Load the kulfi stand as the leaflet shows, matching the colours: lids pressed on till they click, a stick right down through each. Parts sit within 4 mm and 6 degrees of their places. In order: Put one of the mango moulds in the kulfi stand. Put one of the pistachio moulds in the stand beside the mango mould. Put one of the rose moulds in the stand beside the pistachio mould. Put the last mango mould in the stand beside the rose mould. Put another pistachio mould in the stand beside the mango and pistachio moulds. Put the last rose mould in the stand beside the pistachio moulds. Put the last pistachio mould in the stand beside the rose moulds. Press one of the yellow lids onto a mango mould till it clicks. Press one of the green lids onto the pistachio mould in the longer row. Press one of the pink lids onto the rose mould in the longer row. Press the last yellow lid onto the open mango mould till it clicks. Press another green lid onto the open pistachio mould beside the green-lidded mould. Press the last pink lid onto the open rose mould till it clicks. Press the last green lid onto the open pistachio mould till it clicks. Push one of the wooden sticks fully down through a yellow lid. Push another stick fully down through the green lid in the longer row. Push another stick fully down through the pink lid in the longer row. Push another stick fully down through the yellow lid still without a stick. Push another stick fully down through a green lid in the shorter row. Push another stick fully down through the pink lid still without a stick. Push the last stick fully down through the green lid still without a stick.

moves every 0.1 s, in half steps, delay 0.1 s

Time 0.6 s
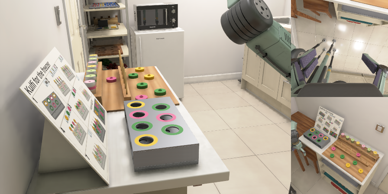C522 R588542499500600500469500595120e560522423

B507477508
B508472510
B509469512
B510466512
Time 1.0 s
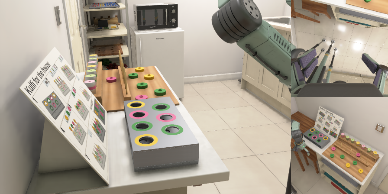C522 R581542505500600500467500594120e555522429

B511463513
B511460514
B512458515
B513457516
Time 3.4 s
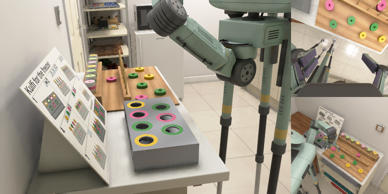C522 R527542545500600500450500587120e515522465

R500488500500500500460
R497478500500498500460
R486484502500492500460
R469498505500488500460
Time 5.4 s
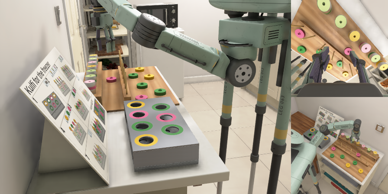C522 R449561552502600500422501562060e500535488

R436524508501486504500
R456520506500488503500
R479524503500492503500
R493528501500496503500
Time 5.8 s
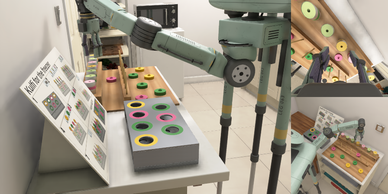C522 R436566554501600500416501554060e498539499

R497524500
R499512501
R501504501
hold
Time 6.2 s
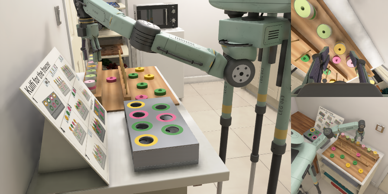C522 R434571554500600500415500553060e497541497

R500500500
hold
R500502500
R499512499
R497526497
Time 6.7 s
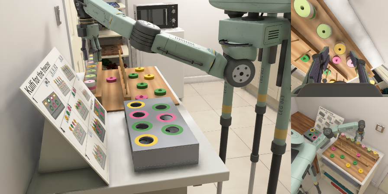C522 R435571554500600500415500553060e497541497

R497540497
R497546497
R499540499
R500530500500498500478
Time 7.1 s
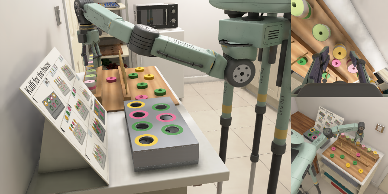C522 R434578553500600500415500553060e496544493

R500518500
R500506500500500500500
R500502500
hold
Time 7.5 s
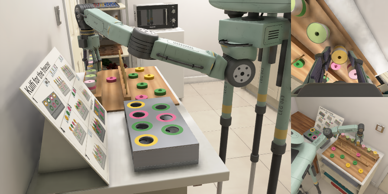C522 R434583553500600500415500552048e495546492

hold
hold
hold
R500482500
R500462500
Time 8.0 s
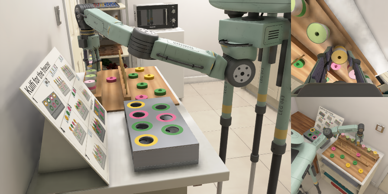C522 R434583553500600500415500552043e495546492

R500434500
R500416500
R501408501
R503410494
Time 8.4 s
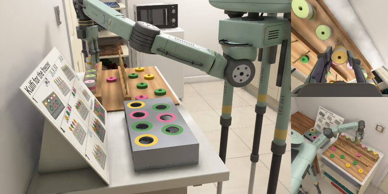C522 R434570553500600500415500552043e498540497

R511418474
R522436450
R531454425e516468417
R539470407e520474389
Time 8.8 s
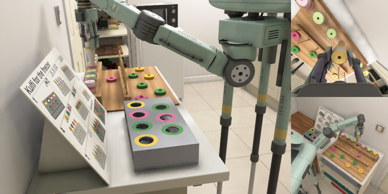C522 R436553548500600500415500552043e502532500

R543484397e524484379
R543494397e530492385
R543500397
R543502397
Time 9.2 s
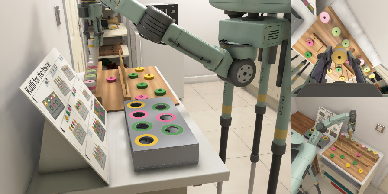C522 R445549527499600500415499552043e507528475

R543506397
R543510397
R543512397
R543510397
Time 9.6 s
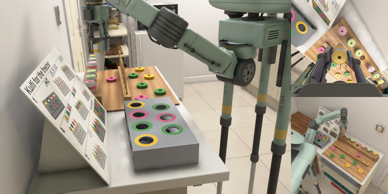C522 R454550505499600500415499552043e516529453

R543510397
R543510397
R545510395
R545510395e569512439
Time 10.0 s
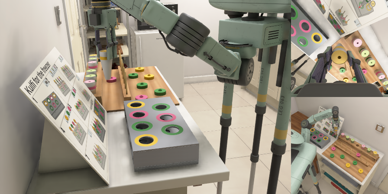C522 R463552484499600500415499552043e529532436

R543510397e573508446
R543510400e571508453
R543510400e569508460
R543510397e571508464
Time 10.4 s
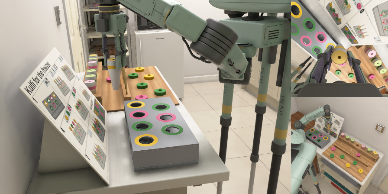C522 R473555461499600500415500552042e544535424

R545510395e572508469
R543510400e567508476
R542510401e563508480
R542510398e560508482
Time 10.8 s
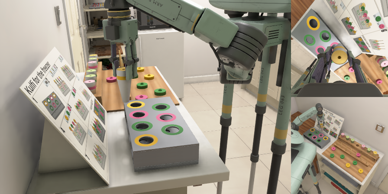C522 R482557439500600500415500552042e559537417

R542510398e557502488
R542512404e560488496
R535510418e550488500
R529508432e533500497
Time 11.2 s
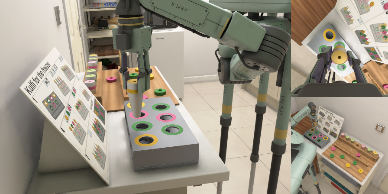C522 R491559418500600500415500552042e572538414

R522508450
R513512466
R506518483
R502524496
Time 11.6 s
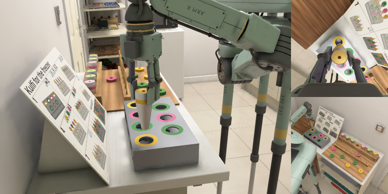C522 R496561407500600500415500552042e578539413

R500522500
R500514500
hold
hold
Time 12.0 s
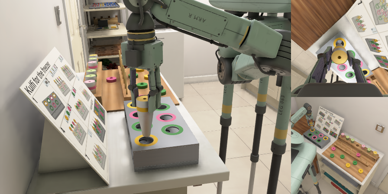C522 R496566406500600499415500552042e579541412

hold
R499512501
R499524501e508498500
R497536500e515490505
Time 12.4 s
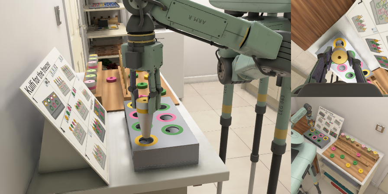C522 R496568406500600499415500552042e579541412

R500538500e514498501
R500546500e512514495
R500548500e509522492
R500540500e507518493
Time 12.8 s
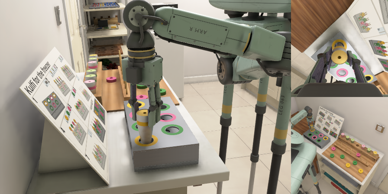C522 R496577406500600499415500552042e582542412

R500528500
R500518500
R500512500
hold
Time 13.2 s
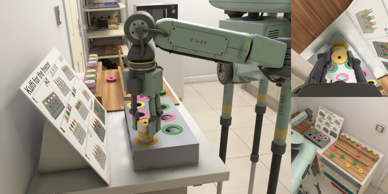C522 R496583406500600499415500552042e583545411

hold
hold
R500500500501500499517
hold
hold
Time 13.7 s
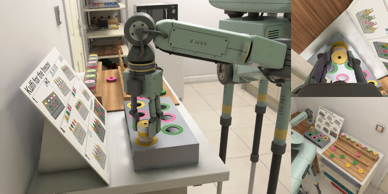C522 R496583406500600500415500552043e583545411

hold
hold
hold
hold
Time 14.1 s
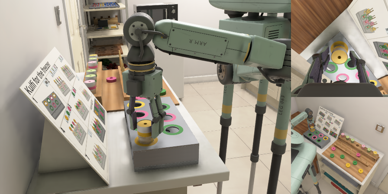C522 R496583406501600500415500552060e583545411

hold
R500482500
R500466500
R498458504
R495458510
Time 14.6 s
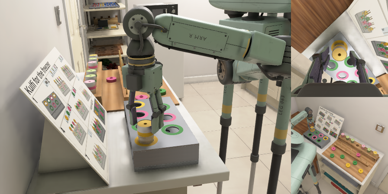C522 R496578406501600500415501552060e582544411

R485464531
R473472553
R461480575
R454482589
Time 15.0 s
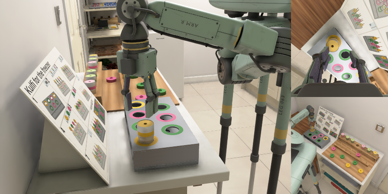C522 R492571414501600500415501552060e578539413

R451486594
R451490594
R451492597e444476522
R450492599e442476526
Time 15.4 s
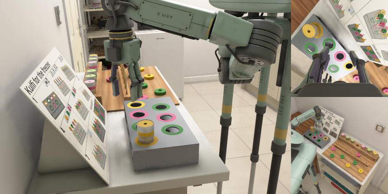C522 R481569434501600500415501552060e567535416

R450494599e440480529
R448496597e432488530
R450496596e423510526
R450494596e421512530
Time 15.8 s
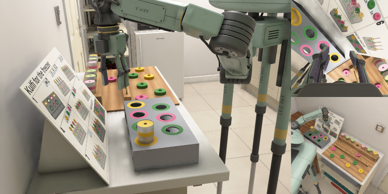C522 R470567455501600500415501552060e553531423

R451496597e425500540
R450496599500500503500
R450496599
R450496596
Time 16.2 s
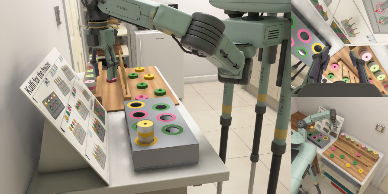C522 R460566477500600500415500552060e536531431

R450496596
R451496594
R451498594
R454498589
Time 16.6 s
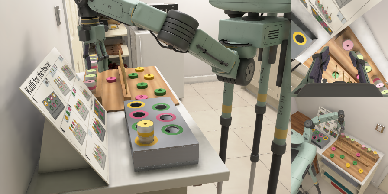C522 R449565497500600500415500552060e521530446

R459500579
R468502563
R476504544
R485508528
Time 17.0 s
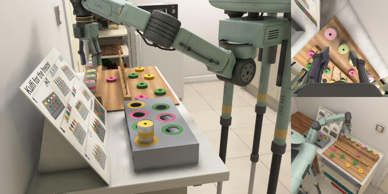C522 R441566513500600500415501552060e511531460

R492516512
R496524504
R499522499
R501514499
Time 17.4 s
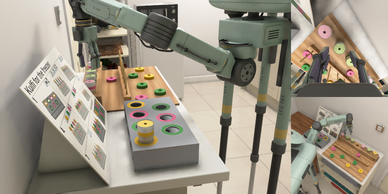C522 R440569516500600500415500552060e509532463

hold
hold
hold
R500516500
R500532500
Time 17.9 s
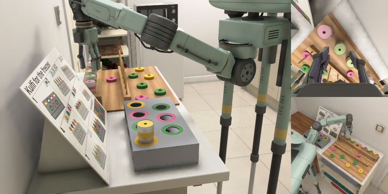C522 R440570516500600500415500552060e509533462

R500546500
R500548500
R500540500
R500528500500500500478
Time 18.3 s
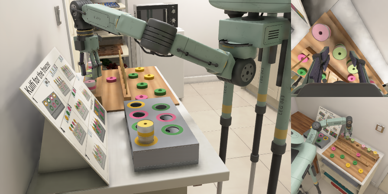C522 R440579516500600500415500552060e508536459

R500514500
R500506500
hold
hold
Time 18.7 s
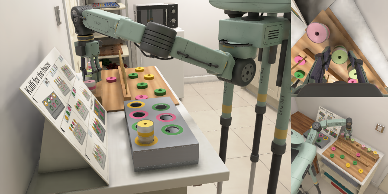C522 R440583516500600500415500552048e508538458

hold
hold
hold
R500482500
R500460500e505478514
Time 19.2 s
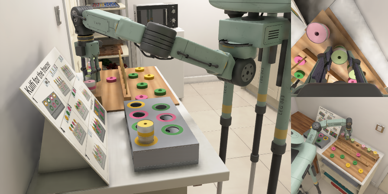C522 R440583516500600500415500552042e508538458

R500432500e508466523
R500412500
R500404500
R506408495
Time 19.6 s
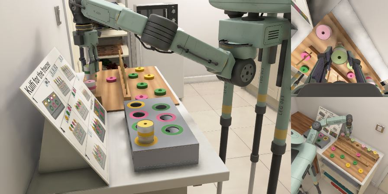C522 R440570516500600500415500552042e509532462

R517422474
R530438447
R544460421
R554478409
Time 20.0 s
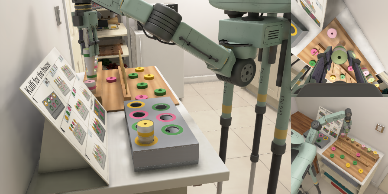C522 R443553510499600500415500552042e513526463

R559492402
R559500402
R559506399
R557510400
